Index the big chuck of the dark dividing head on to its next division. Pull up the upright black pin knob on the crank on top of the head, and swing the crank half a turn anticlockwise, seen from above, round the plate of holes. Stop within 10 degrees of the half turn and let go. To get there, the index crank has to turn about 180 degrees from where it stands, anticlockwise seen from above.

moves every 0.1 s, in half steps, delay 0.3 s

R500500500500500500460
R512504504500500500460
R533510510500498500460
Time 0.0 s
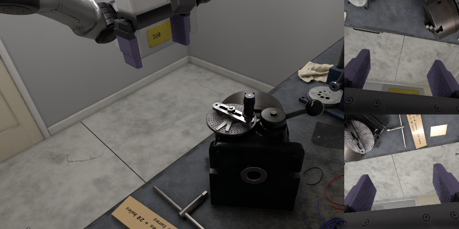C537 R489550362500600500424500435094e418522399 L575547441500600500424500435094e592515520

R556518517
R573524522500498500460
R582530525500498500464e562494496
R584534525500498500500e567494499
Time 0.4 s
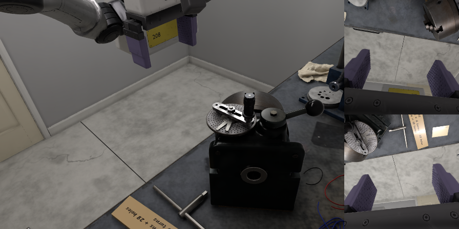C537 R493552363500600500424500435088e420522398 L575547441500600500424500435094e592515520

R582538523500496500500e565502497
R577544523e564508495
R575552523499496498500e560512497
R568560521
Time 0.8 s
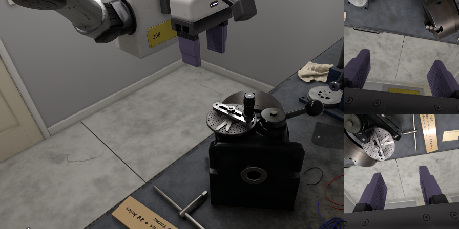C537 R511558368499600500425500434050e433521397 L575547441500600500424500435094e592514520

R551556514500498500500
R533546510
R516530505
hold
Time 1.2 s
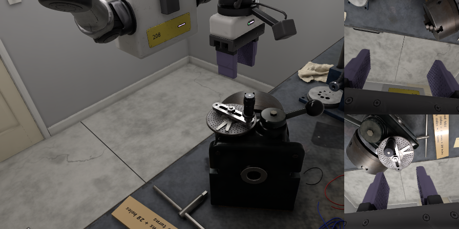C537 R526570373500600500427500432047e446524397 L575547441500600500424500435094e592515520

hold
hold
hold
R506516500
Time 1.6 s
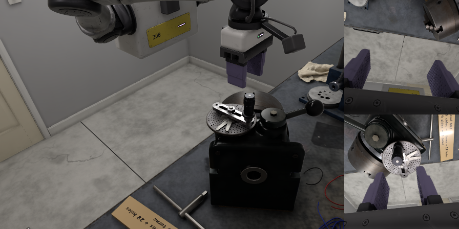C537 R529575374500600500427500432047e451527396 L575547441500600500424500435094e592515520

R514534497
R515542499e513514496
R508540499e509512495
R504540501e503512495
R502540499
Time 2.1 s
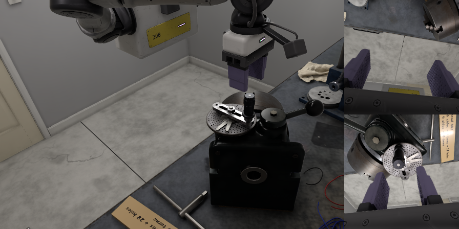C537 R530579374500600500427500432047e452528395 L575547441500600500424500435094e592515520

R500532500
R498522501
R500510500
hold
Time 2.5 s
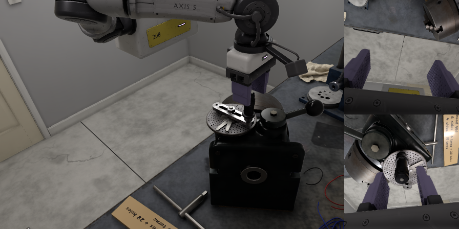C537 R532587374500600500427500432047e453531394 L575547441500600500424500435094e592515520

R500500500
R500500500500500500460
R500500500500500500460
R500500500500500500460
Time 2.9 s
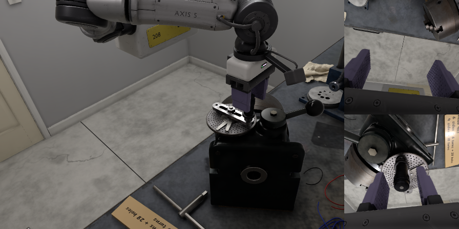C537 R532590374500600500427500432047e453532393 L575547441500600500424500435094e592515520

hold
R500500500500500500460
R500500500500500500464
hold
hold
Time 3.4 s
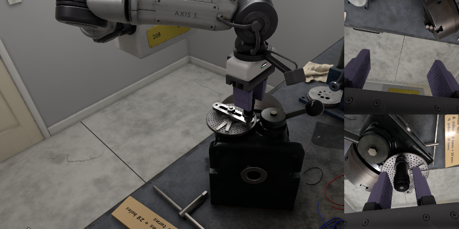C537 R532590374500600500427500432031e453532393 L575547441500600500424500435094e592515520

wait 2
R500494500
R500488500
R500482500
R500482500
hold
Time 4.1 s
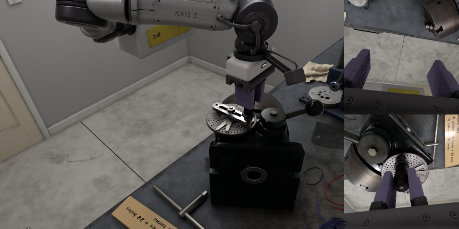C537 R532590374500600500427500432023e453532393 L575547441500600500424500435094e592515520

R500492500
hold
hold
R503500503500492500500
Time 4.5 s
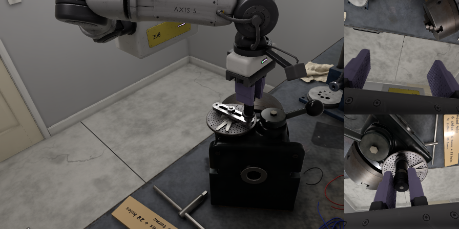C537 R532587374500600500427500432023e453531394 L575547441500600500424500435094e592515520

R506500506500480500500
R510500511500464500500e504502501
R512500517500452500500e506502500
R511500521500442500500e506504500
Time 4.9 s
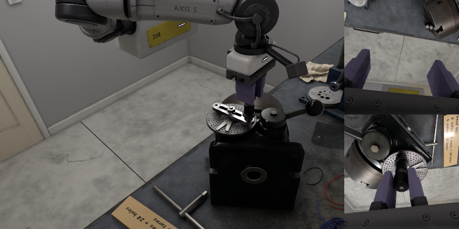C537 R532587374500600500430500429023e453532394 L575547441500600500424500435094e592515520

R510500524500436500500e504506499
R509500527500434500500e501506497
R505500528500432500500e499506496
R501500529500432500500e497506497
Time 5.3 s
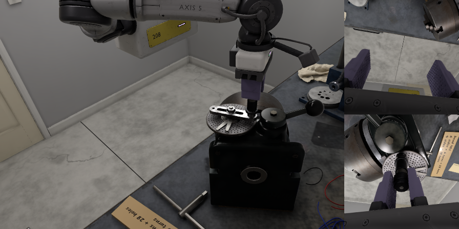C537 R534587378500600500460500408023e455532393 L575547441500600500424500435094e592514520

R499500528500432500500e492506496
R494500527500434500500e490506495
R491500528500434500500e488506496
R487500525500432500500e485506494
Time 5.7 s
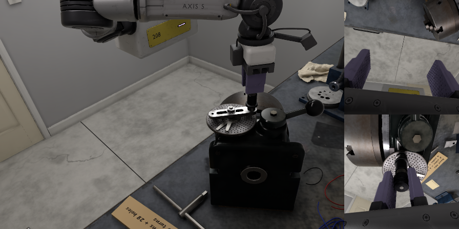C537 R535587384500600500510500400023e455534393 L575547441500600500424500435094e592514520

R485500524500432500500e485506494
R482500523500434500500e481508494
R479500520500434500500e478510492
R477500518500432500500e477508493
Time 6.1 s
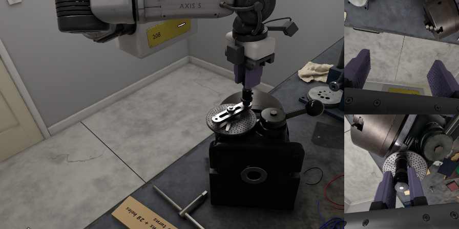C537 R533587389500600500557500418023e452535392 L575547441500600500424500435094e592515520

R475500515500432500500e477508493
R474500511500434500500e474514492
R473500507500434500500e472512492
R472500503502432499500e473510494
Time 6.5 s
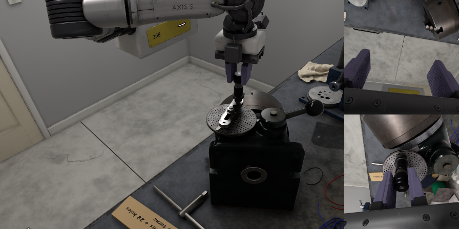C537 R529587393500600500589500455023e448537390 L575547441500600500424500435094e592514520

R471500501502432499500
R472500497502434499500
R473500494502434499500
R476500491502440499500e475510496
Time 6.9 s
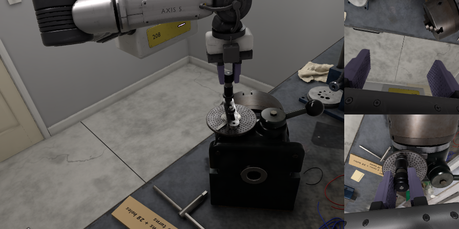C537 R523587394500600500600500503023e443539389 L575547441500600500424500435094e592515520

R480500492502448499500
R485500492502460499500
R487500494502468499500
R492500494502478499500
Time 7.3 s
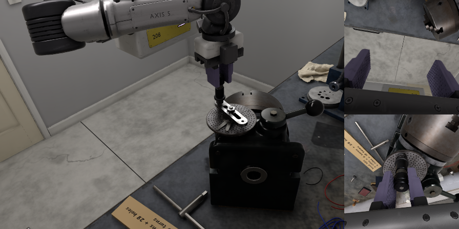C537 R518587393500600499588500548023e437542388 L575547441500600500424500435094e592515520

R495500497502488499500
hold
R498500501502498499500
hold
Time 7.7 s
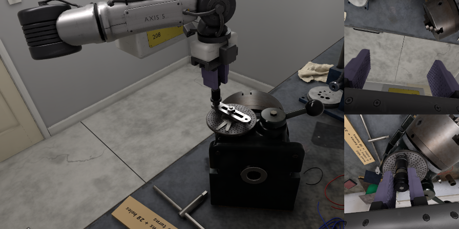C537 R516587392500600499576500565023e435544387 L575547441500600500424500435094e592515520

hold
R500508500
R500514500
R498516501
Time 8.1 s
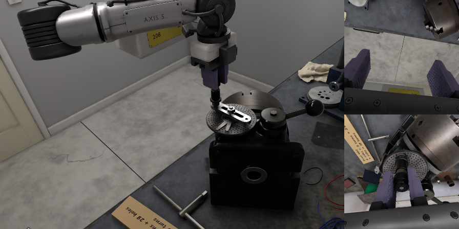C537 R516587391500600499575500566023e434544387 L575547441500600500424500435094e592515520

R498508501
R498508501502498499500
R497508499502494499500
R497508499502494499500
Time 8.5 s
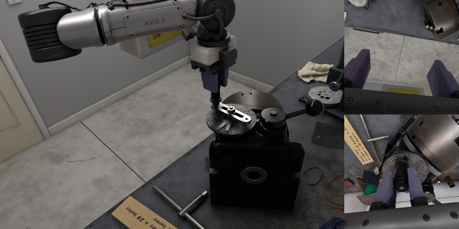C537 R516589391500600499575500567023e434545387 L575547441500600500424500435094e592515520

R497506499502494499500
hold
hold
R498500501500498500512
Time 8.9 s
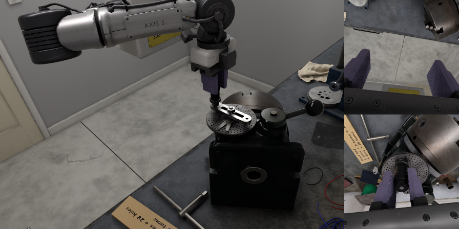C537 R516590391500600499572500569023e434546386 L575547441500600500424500435094e592515520

hold
hold
hold
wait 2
R500496500500500500513
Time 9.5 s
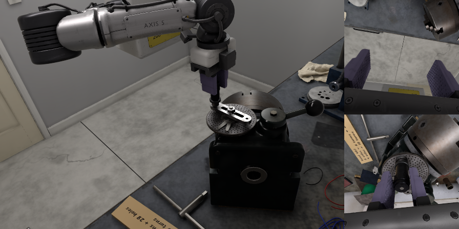C537 R515590391500600500572500569032e434546386 L575547441500600500424500435094e592515520

R500478500
R502456499e503476508
R502432499e504464511
R499418498e504462513
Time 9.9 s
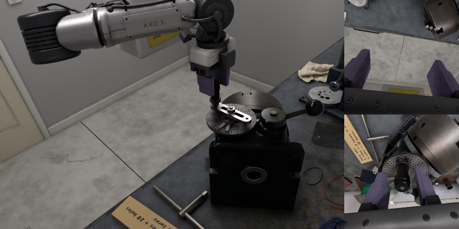C537 R515590391500600500572500570048e434546386 L575547441500600500424500435094e592515520

R500424500e504468511
R501442502e505476509
R500468500e504486505
hold
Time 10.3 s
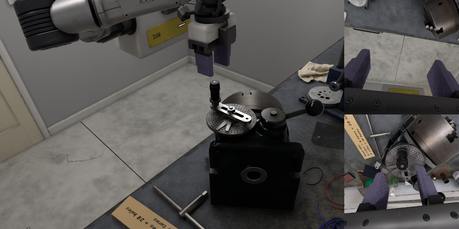C537 R515575391500600499572500570048e434539389 L575547441500600500424500435094e592515520

R500500500
hold
hold
hold
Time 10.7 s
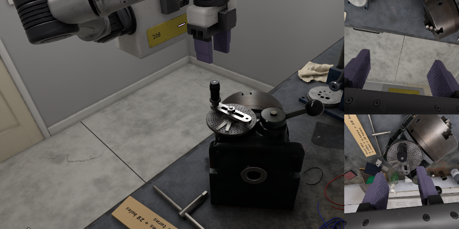C537 R515569391500600500572500570048e435536390 L575547441500600500424500435094e592515520

hold
hold
hold
hold
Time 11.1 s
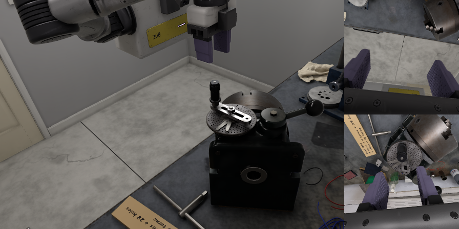C537 R515569391500600499572500570048e435536390 L575547441500600500424500435094e592515520

hold
hold
hold
hold
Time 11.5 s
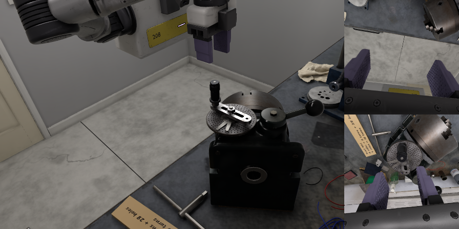C537 R515569391500600499572500570048e435536390 L575547441500600500424500435094e592515520

done
